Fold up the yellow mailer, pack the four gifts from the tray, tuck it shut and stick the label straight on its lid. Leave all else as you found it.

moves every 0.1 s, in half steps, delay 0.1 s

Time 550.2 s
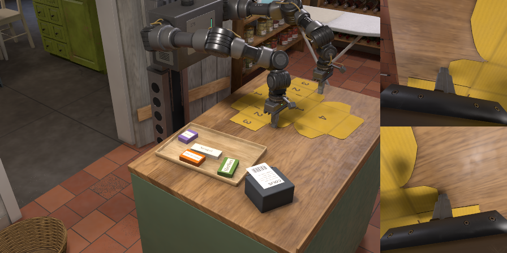C533 R575730595499600500432500427000e518639609 L642730667502600500431501427000e614643719

R504500489e502512499 L481500487498496504500
R504488499 L488486489
R507472505 L491470489
R510458512 L489458486
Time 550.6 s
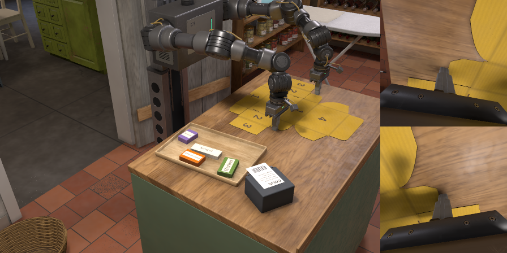C533 R575729592499600499433499426000e518639609 L640729665501600501434501425000e614641718

R514452520503498497500 L482454484e488464492
R521454526506498495500 L477456478492502506500
R524464527512498490500 L477464475489502512500
R508494509520500481500 L494494492480502519500
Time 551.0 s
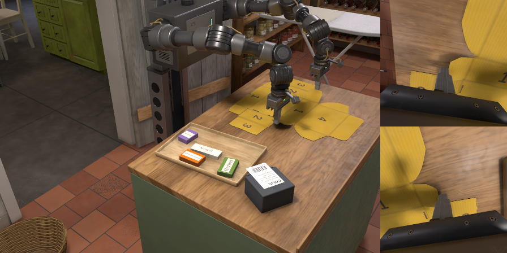C533 R577720594500600501433501426000e518634610 L637719663500600498434498425000e613635719

R489522486528500474500 L515524516472500526500
R480538475533500471500 L523540525470500530500
R485534479533498471500 L521534519469500528500
R490530490533500471500 L509530511469500528500
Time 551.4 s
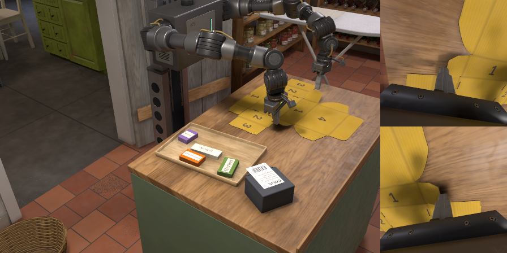C533 R575723592517597519436526428000e503641595 L640723665483597481436474428000e622642733

R496526501530500473500 L500528503469500525500
R506518508520500481500 L491518492477500519500
R515504516514500489500 L486504483487500513500
R531470534 L469470466494500505500
